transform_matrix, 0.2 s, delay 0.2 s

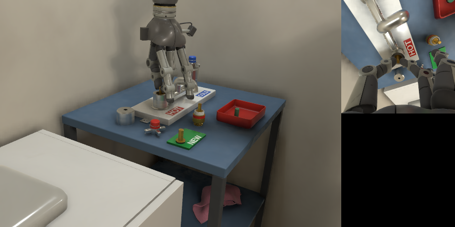R 643 80 90, 0 0 -100, -95 30 0, 6, tips 0 -16 176, 30 94 176, 0 14 178, -30 95 176. Base. Camera 51 741 369, 59 -71 -38, -75 -66 4
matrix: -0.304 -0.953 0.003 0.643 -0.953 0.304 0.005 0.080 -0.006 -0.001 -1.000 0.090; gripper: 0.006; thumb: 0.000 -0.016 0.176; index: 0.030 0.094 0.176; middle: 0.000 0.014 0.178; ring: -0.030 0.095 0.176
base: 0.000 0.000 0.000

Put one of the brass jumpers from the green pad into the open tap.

matrix: -0.304 -0.953 0.004 0.643 -0.953 0.304 0.005 0.080 -0.006 -0.002 -1.000 0.088; gripper: 0.000; thumb: 0.000 -0.011 0.174; index: 0.030 0.095 0.176; middle: 0.000 0.007 0.175; ring: -0.030 0.094 0.176
